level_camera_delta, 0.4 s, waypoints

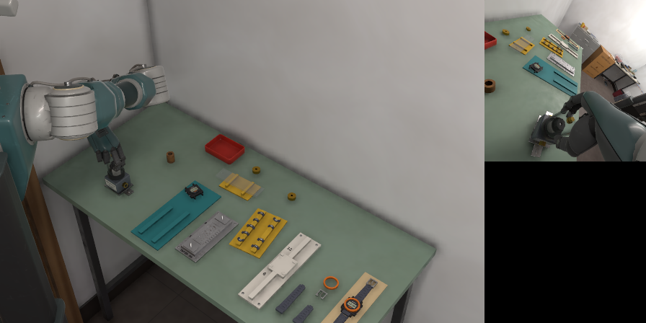R -410 1335 1456, -1 100 0, 65 1 -76, 39, tips 14 20 124, 24 75 125, 5 73 124, -10 40 62, -21 40 55. Base. Camera 2241, -1 68 74, 100 2 0

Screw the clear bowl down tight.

R500501501499595500485t504534489i498480496m501484495r500500497l500500497 B500500500
